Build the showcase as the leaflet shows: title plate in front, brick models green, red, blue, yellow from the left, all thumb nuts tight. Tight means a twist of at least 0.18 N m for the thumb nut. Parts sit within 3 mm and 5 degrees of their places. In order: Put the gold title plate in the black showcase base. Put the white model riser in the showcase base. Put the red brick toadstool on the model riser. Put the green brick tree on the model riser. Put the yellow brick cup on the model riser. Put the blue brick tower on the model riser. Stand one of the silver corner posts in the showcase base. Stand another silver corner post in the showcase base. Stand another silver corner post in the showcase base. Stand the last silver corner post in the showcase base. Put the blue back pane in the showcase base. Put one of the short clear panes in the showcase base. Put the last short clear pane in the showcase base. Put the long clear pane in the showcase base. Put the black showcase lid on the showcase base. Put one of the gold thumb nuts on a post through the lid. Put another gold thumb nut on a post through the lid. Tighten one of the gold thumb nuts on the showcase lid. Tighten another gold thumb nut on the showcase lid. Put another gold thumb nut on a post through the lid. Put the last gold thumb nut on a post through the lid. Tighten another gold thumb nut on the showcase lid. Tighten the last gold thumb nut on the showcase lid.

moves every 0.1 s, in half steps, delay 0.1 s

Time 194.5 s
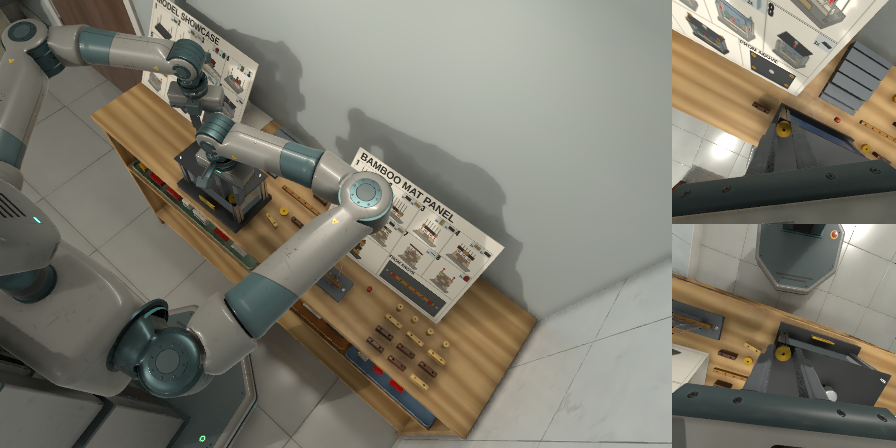C563 R455750391500600501408499540034e529677349 L432750441500600500599500483024e347686446

R500498498500358500500 L502498498500642500500
R500498498500394500500 L502498498500642500500
R500500498500482500500e502502500 L502498498500644500500
R502498498500568500486 L502498498500644498500
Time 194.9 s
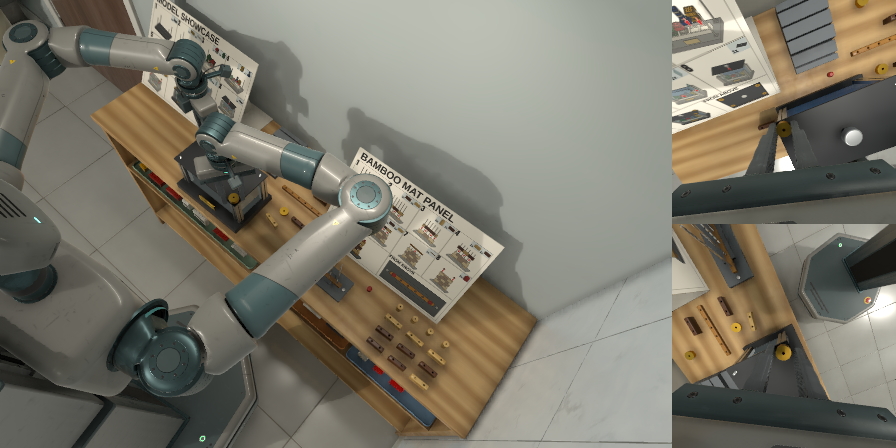C563 R455750391499600500405499468034e529680350 L432750441500600500552500414024e347687446

R502498498500620500500 L504498497500642498500
R500498498500638500500 L504498497498642498500e502502500
R497498496500642500500e496484501 L504498497498642500500
R497498496500642500500 L503498495498642500500
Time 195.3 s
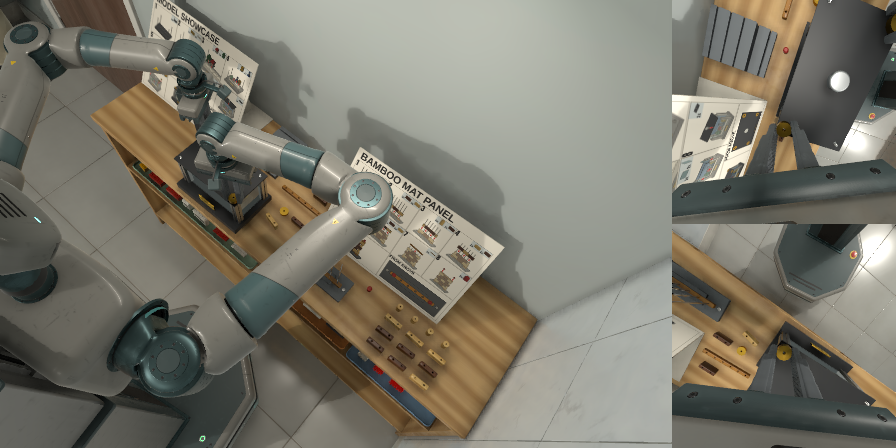C563 R455750391500600500406500533024e529678349 L432750441500600500469500405024e347688446

R498498498500642502494 L503498495500642498500
R496498499500642502500e498482498 L503498495498642498500
R496498499500642502500 L503498495498642498500
R496498499500642502500 L503498495498642498500
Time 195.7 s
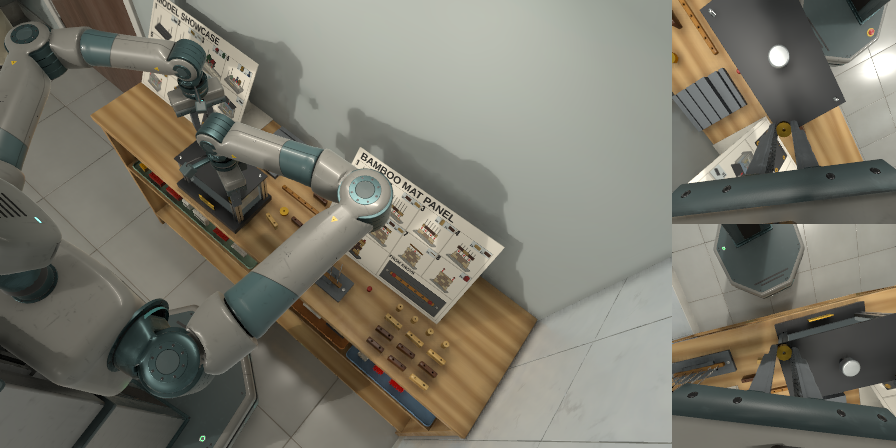C563 R455750390500600500464500593024e529675349 L432750442500600501408500461024e348688446

R494498501500642502500e498482498 L501498496498644498500
R494498501500642502500 L501498496498642500500
R494498503502642502500 L501498496498608500500
R494498503502642502500e496480499 L501498496498562500500
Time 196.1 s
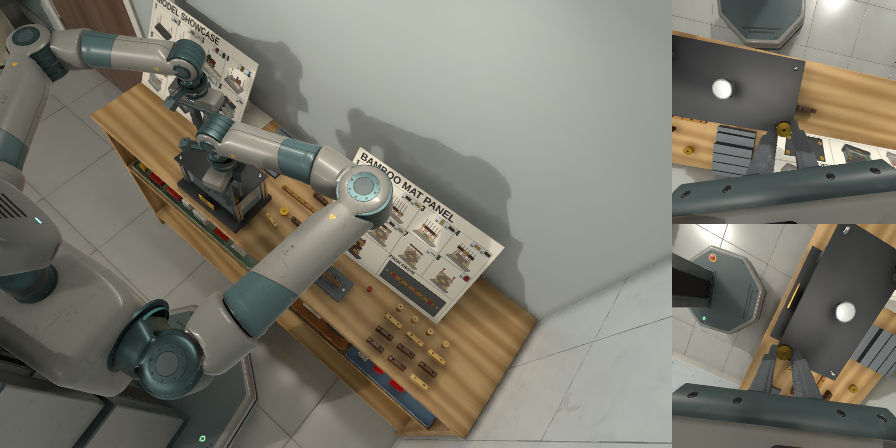C563 R455750390500600500546500589024e528671349 L432750442500600500410500543024e348690446

R496498503502642502500
R497498505502642502500
R497498505502642500500e494478499
R497498505502642500500
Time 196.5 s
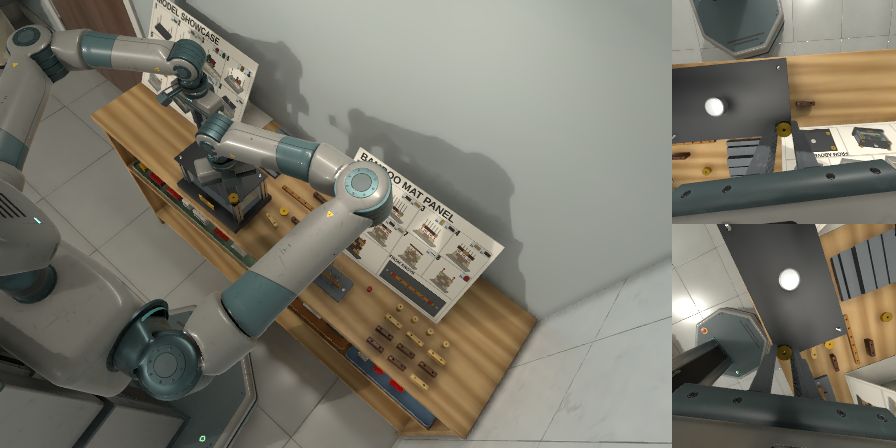C563 R455750390500600499597500524024e527668348 L432750442500600500419500558024e348690446

R499498504502644500500
R499498504502644500500e492474499
R499498504502626500500
R501498504502582500500
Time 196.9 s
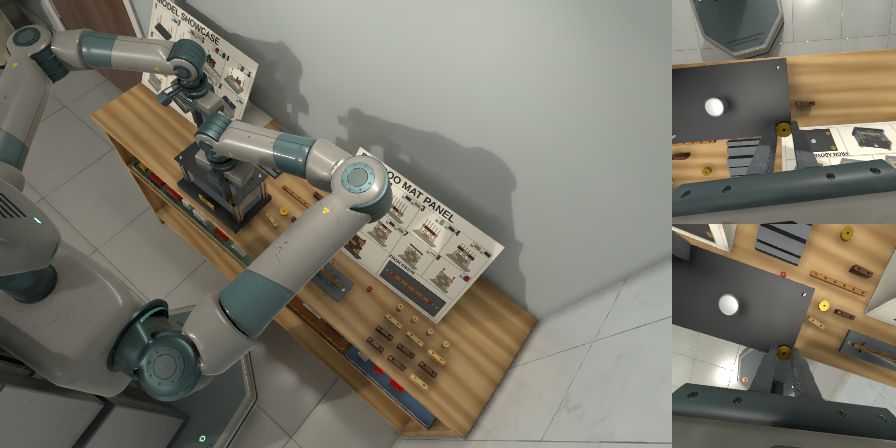C563 R455750390500600499582500443024e526664348 L432750442500600500419500558024e348690446

R500498502502540500500
hold
hold
hold
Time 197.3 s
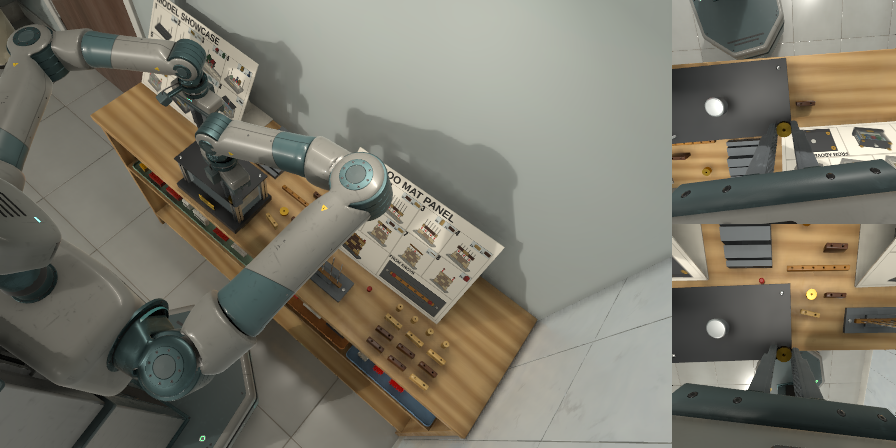C563 R455750390500600500565500424025e525661348 L432750442500600500419500558024e348690446

R498496500500530502500 L499498496500528500500
R498496500500554502500 L499498496500552500500
R498498500502550502500 L499498496500548500500
R496498501502528500500 L499498496500528500500
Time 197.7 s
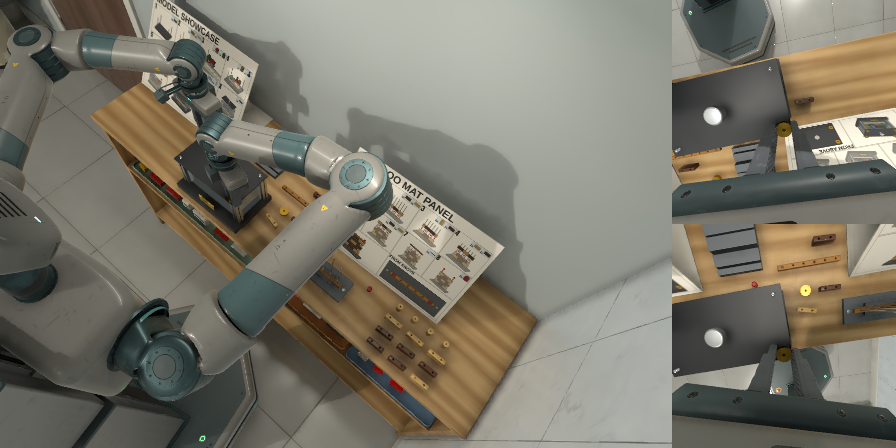C563 R455750390500600500550500413026e525661348 L432750442500600500430500572024e348690446

hold
hold
hold
R498498500500528502500 L501498496500528500500
